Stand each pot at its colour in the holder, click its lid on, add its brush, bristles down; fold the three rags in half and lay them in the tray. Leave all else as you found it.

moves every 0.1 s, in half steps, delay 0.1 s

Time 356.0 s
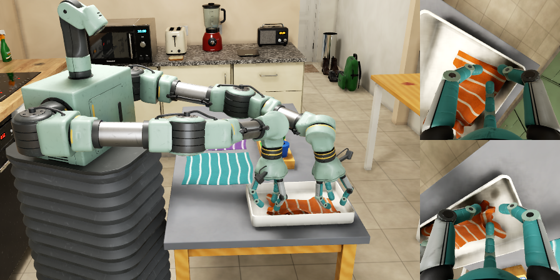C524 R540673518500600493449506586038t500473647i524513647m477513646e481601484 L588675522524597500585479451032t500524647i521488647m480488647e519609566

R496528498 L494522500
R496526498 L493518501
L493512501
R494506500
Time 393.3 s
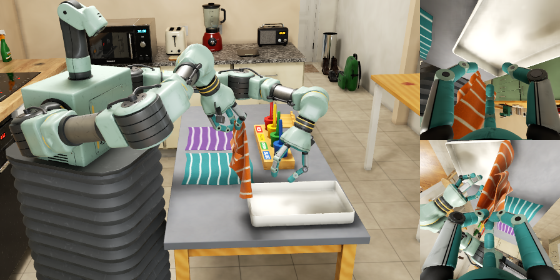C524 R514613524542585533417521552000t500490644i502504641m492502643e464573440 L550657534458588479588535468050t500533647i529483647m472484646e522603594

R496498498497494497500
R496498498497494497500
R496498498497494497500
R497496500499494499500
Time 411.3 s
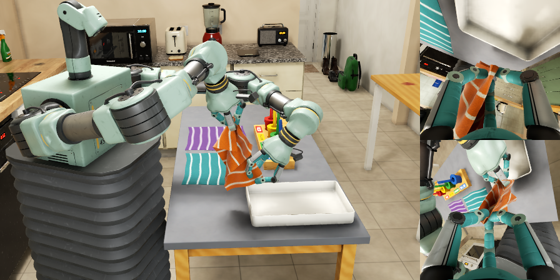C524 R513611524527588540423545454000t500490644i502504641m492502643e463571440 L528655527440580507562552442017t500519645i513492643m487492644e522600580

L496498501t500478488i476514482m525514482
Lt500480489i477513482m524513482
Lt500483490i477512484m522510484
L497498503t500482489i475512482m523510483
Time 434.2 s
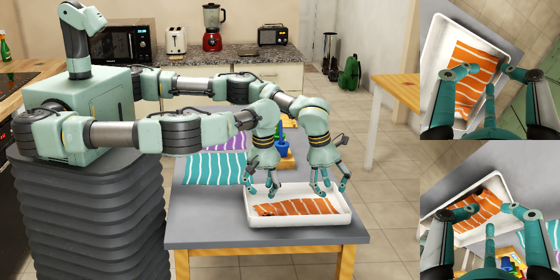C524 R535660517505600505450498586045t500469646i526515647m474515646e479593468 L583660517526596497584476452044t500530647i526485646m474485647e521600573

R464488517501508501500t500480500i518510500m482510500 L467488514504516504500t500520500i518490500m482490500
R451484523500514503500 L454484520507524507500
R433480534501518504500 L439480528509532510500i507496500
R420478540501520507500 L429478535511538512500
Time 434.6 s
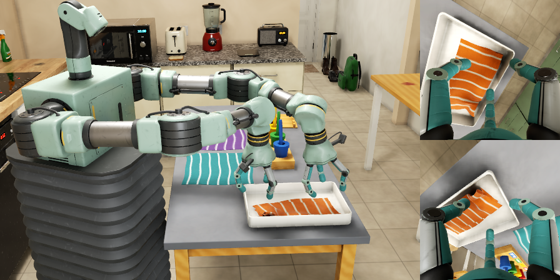C524 R530659520504600505454498589085t500449647i544525647m457525646e479591466 L578659520523597497579480443084t500551647i543475647m457475647e522597580

R413480544501522507500 L422478539512540513500m499499500
R412484542501522507500 L419482539512542513500
R413492541500522506500 L416492538509544513500
R415498540498522504500 L412500540508544512500
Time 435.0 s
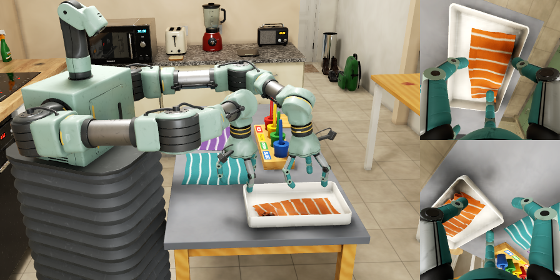C524 R515656528502600505466496594088t500448646i545526647m455526646e478590465 L565656526516599499565489425087t500552647i545474647m455474647e522593590

R415506540497522503500 L410510541505546512500
R415512540497522503500 L409514542504546510500
R415514540497522500500 L409518542504546510500
R413516538497522500500 L407520541504546510500
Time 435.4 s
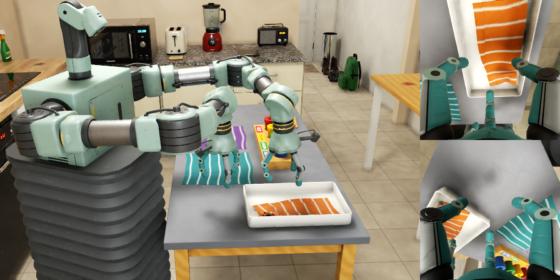C524 R501657535501600503479497598088t500448646i545526647m455526646e479592467 L551658534510600499542495410087t500552647i545474647m455474647e521593602

R415514537497520500500 L407522541504544510500
R417516537497520503500 L410520541504544510500
R423514534497518503500 L419518536504540510500
R435512529499516501500 L431516531502534509500
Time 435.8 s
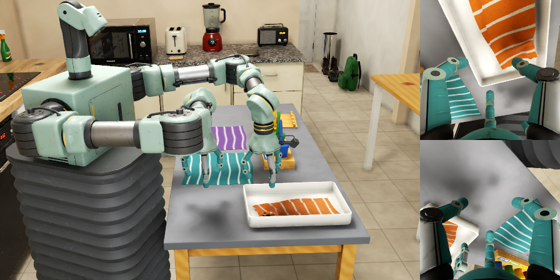C524 R488660541501600501491499600088t500448646i545526647m455526646e480595472 L535662541504600499517498402087t500552647i545474647m455474647e519594611

R449508522499512501500 L446512524501526507500
R464504514499510501500 L461508517501518504500
R478502506
R489500502 L489500502501504501500
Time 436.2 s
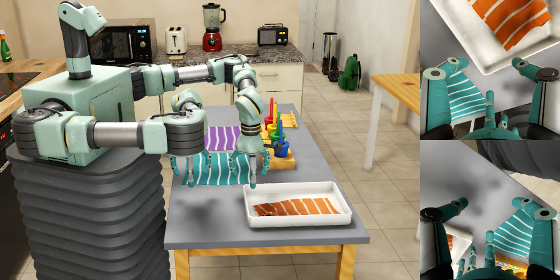C524 R479662545500600500498500600088t500448646i545526647m455526646e481597476 L527664545501600500503500400087t500552647i545474647m455474647e518595614

hold
hold
hold
B500501500
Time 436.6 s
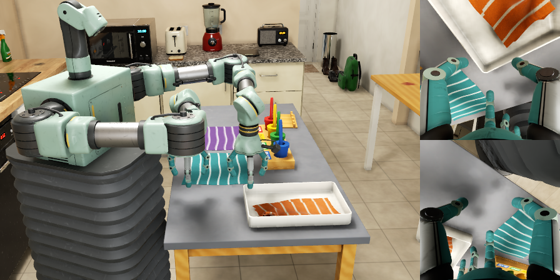C524 R479662545500600500499500600088t500448646i545526647m455526646e481597476 L526664545500600500502500400087t500552647i545474647m455474647e518595614

B497506500
B491517500
B485529500
R497496511499500499500 B480540500
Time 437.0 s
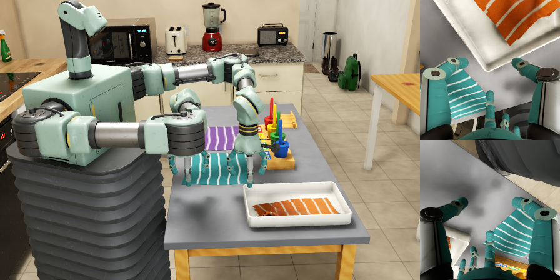C524 R478662551500600501499499600088t500448646i545526647m455526646e480597483 L525664550500600501501501400087t500552647i545474647m455474647e517595621

B475548500
B472555500
B470557500
B471557500
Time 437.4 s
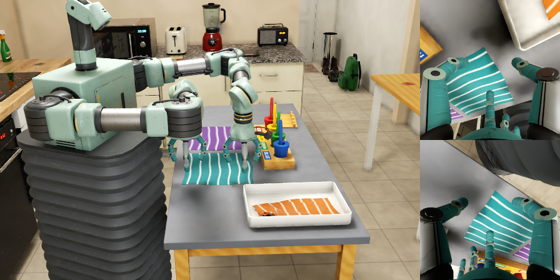C524 R476662577500600500499500600088t500448646i545526647m455526646e478597508 L523664577500600500502500400087t500552647i545474647m455474647e515595646

B472553500
R496498493 B476548500
B480539500
B485529500
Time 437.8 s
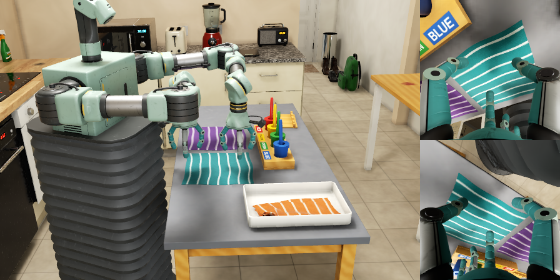C524 R474662600500600500499500600088t500448646i545526647m455526646e476597529 L521664600500600500501500400087t500552647i545474647m455474647e513595668

B491516500
hold
hold
hold
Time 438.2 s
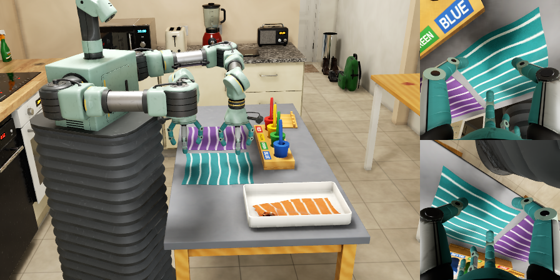C524 R473662604500600500499500600088t500448646i545526647m455526646e475597533 L521664603500600500502500400087t500552647i545474647m455474647e513595672

hold
hold
hold
hold
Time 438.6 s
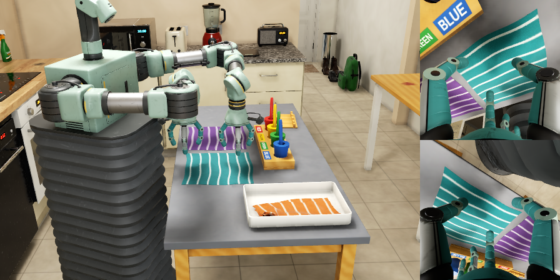C524 R473662604500600500499500600088t500448646i545526647m455526646e475597535 L521664604500600500502500400087t500552647i545474647m455474647e513595673

hold
hold
hold
hold
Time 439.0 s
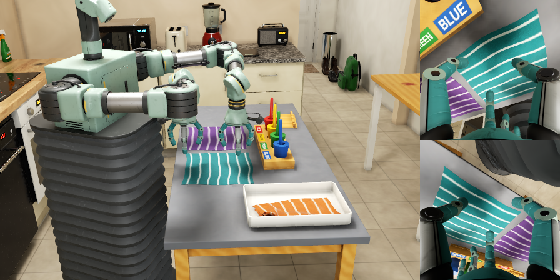C524 R473662604500600500499500600088t500448646i545526647m455526646e475597534 L521664603500600500501500400087t500552647i545474647m455474647e513595673

hold
L497506500
L499518499
L500540497
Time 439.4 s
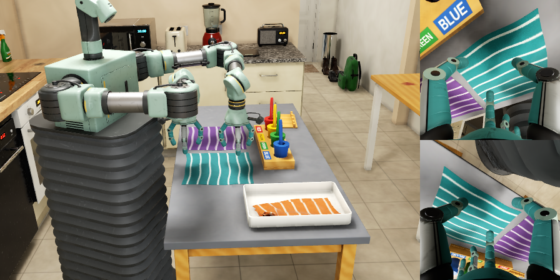C524 R473662604500600500499500600088t500448646i545526647m455526646e475597535 L521666604500600500502500400087t500552647i545474647m455474647e513596673

L502554496
L500560497
L500558497
L499548499
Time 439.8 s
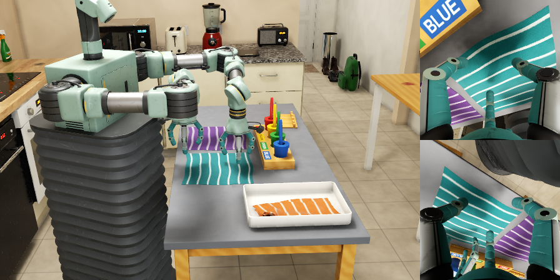C524 R474662604500600500499500600088t500448646i545526647m455526646e475597534 L521676603500600500501500400087t500552647i545474647m455474647e513601671

L499536499
L499524499
L499516499
hold
